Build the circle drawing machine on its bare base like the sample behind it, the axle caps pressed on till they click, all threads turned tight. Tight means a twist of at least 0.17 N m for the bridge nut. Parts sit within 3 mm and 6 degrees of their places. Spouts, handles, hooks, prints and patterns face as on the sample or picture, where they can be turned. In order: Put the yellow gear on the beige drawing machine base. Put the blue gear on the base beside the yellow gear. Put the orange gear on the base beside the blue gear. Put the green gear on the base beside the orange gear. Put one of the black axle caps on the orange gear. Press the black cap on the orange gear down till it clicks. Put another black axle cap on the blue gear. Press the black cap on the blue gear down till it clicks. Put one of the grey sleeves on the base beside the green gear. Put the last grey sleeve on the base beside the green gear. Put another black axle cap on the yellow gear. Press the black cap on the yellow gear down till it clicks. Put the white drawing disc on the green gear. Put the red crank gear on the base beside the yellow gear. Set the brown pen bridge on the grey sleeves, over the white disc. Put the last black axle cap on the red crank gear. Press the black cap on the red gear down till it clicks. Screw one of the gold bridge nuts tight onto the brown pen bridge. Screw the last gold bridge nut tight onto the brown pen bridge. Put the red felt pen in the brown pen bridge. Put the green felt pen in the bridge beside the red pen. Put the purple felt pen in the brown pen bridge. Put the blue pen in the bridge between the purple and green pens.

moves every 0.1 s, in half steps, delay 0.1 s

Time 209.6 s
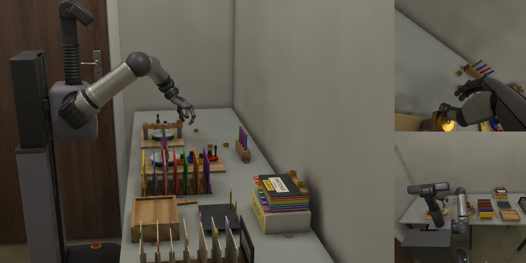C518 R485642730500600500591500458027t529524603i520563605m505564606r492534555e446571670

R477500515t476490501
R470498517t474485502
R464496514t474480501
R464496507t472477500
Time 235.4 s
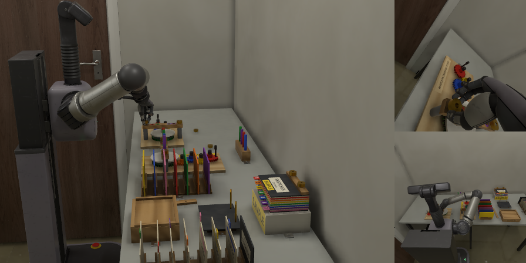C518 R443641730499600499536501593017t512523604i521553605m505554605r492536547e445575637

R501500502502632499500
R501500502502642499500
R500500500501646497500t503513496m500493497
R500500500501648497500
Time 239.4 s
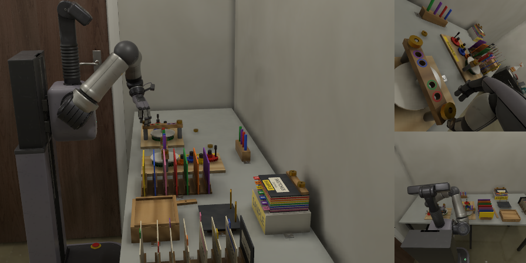C518 R444641726500600501540501409038t505513604i520563605m505564605r492534555e435563682

R526500488t508500500
R516498477t505503500
R509500470t503506500
R498500468t500507500
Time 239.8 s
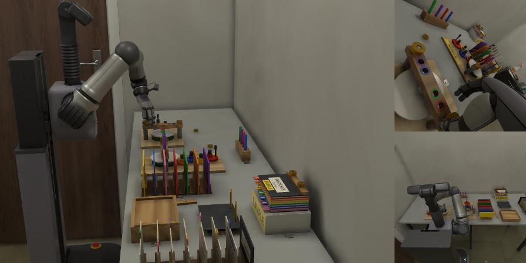C518 R448641726500600501540501408044t515506605i520563605m505564605r492534555e435563681

R490500470t498509500
R479500478t495510500
R472500490t494510500
R466500503t489509500
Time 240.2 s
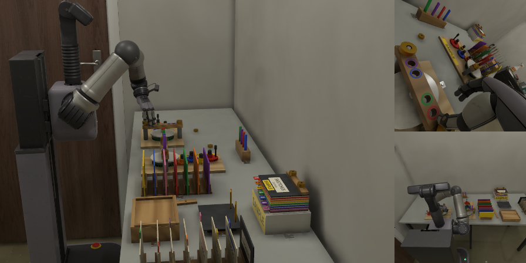C518 R448641722500600501539501408041t523510604i520563605m505564605r492534555e436561677

R468500516t487503500
R474500526t488497500
R483502533t489491500
R497502533t493487501
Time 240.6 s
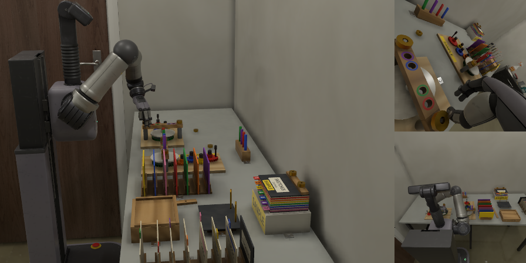C518 R444641722500600501539501408023t513527603i520563605m505564605r492534555e435561679

R510502530t497484502
R520502523t502485502
R526500511t506489501
R526500500t508494501
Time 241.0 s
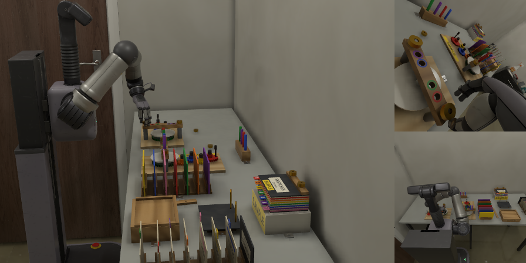C518 R444641726500600501540501408038t503513604i520563605m505564605r492534555e435562682

R523500488t508499500
R516500477t507503500
R509500470t505506500
R500500467t503510500
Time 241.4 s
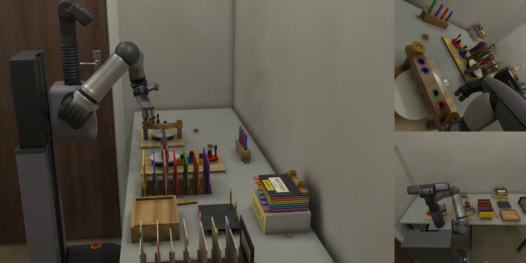C518 R448641726500600501540501408047t512503604i520563605m505564605r492534555e436563681

R489500469t500512500
R479500478t496514500
R471500488t494513500
R466500503t490511500
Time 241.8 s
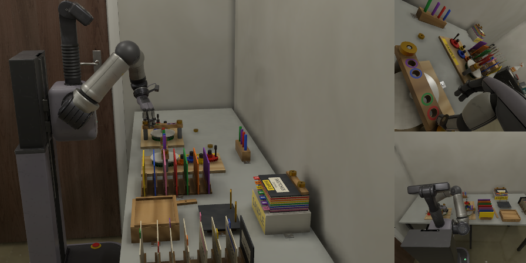C518 R449641722500600501539501408041t523509604i520563605m505564605r492534555e436562677

R465500516t488505500
R474500526t488499500
R485502531t490493500
R497502533t493488501
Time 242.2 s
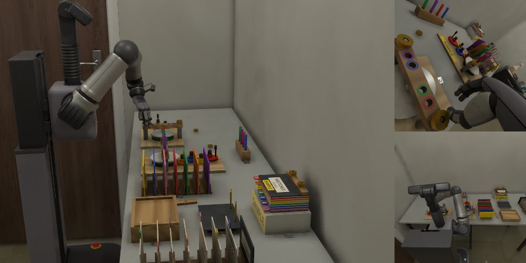C518 R444641722500600501540501408023t513527603i520563605m505564605r492534555e435561679

R510502530t498485502
R519502521t502485502
R526500511t506488502
R529500500t509493501
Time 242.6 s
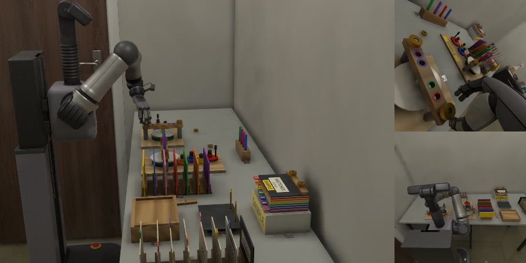C518 R444641726500600501540501408036t502515603i520563605m505564605r492534555e435563682

R524500489t511498501
R517500479t509503501
R509500470t507507500
R500500467t504509500
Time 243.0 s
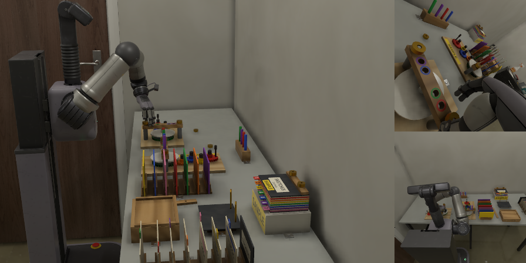C518 R448641726500600501540501408047t513504605i520563605m505564605r492534555e436563681

R489500469t500512500
R479500478t497512500
R472500490t495511500e488490500
R467500505t490508499
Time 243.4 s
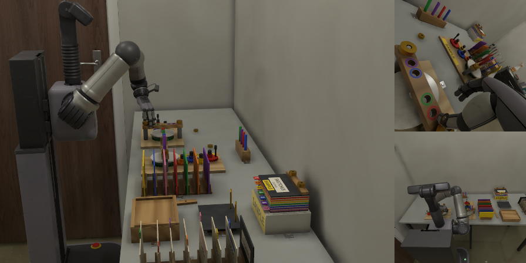C518 R448641721500600501540501408040t523511605i520563605m505564605r492534555e436562677

R469500518t489503500
R475500528t489497500
R485502531t490492501
R496502534t493487502
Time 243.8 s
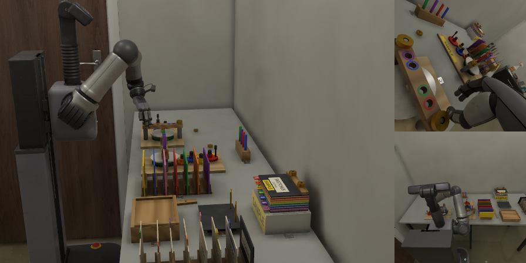C518 R444641722500600501539501408023t514528602i520563605m505564605r492534555e434561679

R505502533t497483502
R504500536t502481502
R500498536t506484502
R497498528t509490501
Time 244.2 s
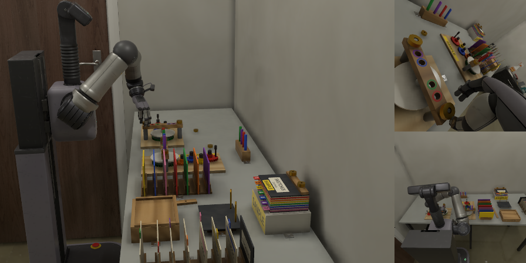C518 R444641727500600501540501408036t503515603i520563605m505564605r492534555e434562683

R494498516t505502501
Rt503507500
hold
hold
